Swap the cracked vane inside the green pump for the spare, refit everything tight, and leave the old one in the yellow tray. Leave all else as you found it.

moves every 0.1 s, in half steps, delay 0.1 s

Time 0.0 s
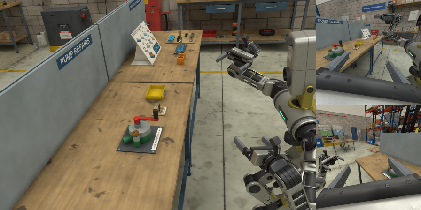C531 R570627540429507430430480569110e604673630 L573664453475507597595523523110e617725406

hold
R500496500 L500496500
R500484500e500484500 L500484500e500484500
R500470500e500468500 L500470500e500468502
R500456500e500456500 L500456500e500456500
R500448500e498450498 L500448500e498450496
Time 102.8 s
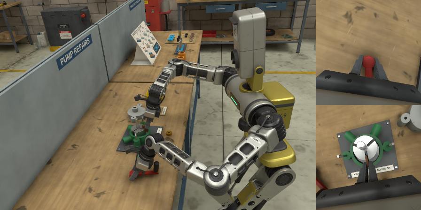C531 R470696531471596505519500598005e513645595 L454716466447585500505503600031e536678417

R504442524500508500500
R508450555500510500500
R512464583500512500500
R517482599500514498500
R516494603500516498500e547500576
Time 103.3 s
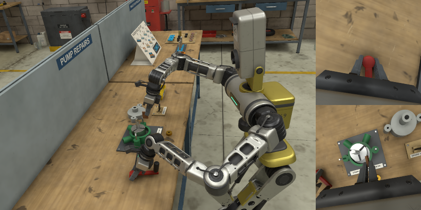C531 R472684542471595507526501596005e517642603 L454716466447585500505503600031e536678417

R516504605502514500500
R518510606502512500500
R518512608500512500500
R516512607500512500500
R516512605500512500500
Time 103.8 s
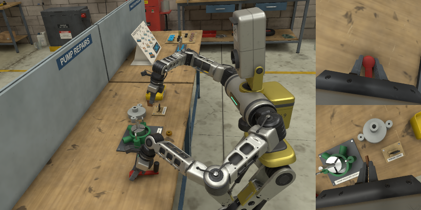C531 R477685570472596511538500592005e532645623 L454716466447585500505503600031e536678417

R516512605500512498500
R518512606502512498500
R516512605502512500500
R516512605500512500500
R516512605500512500500
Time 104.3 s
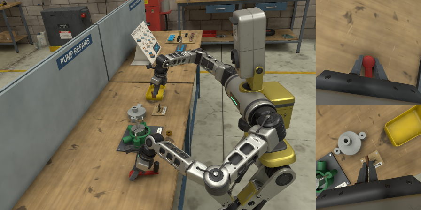C531 R482688602474596514549500587005e554652638 L454716466447585500505503600031e536678417

R518512606502512500500
R518512606502512500500
R517510601500512500500
R515510595500512500500
R512508579500510500500
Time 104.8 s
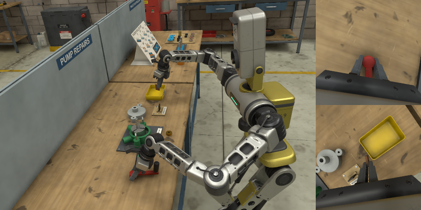C531 R487691630476596517559500581005e568655642 L454716466447585500505503600031e536678417

R509506563500506500500
R507504545502504500500
R506504529502504500500
R503502514
hold
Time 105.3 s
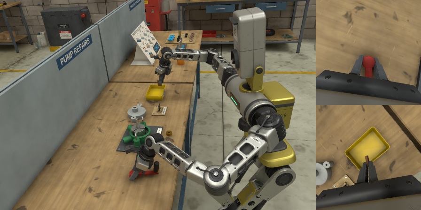C531 R489693643477596519563500578005e572656643 L454716466447585500505503600031e536678417

hold
hold
R488504505
R475512512
R466526520500498500500
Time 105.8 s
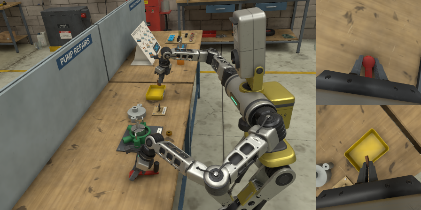C531 R487694645478596519563500578005e570656642 L454716466447585500505503600031e536678417

R466536520
R477546512
R490550505
R498544502
R500534500
